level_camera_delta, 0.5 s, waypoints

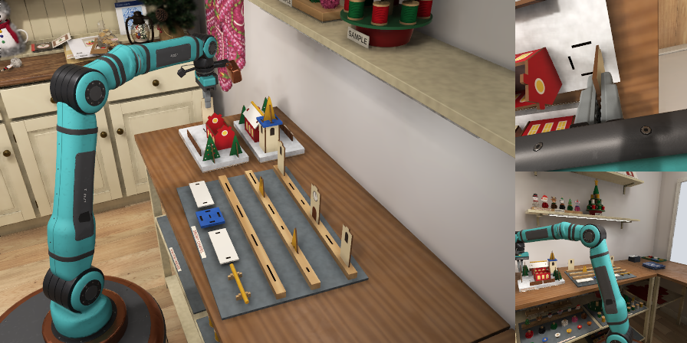R -205 775 1678, 0 100 -1, -39 1 92, 3. Base. Camera 893, -1 54 84, 100 2 0

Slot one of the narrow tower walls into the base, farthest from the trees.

R500514500501500501497 B500500500
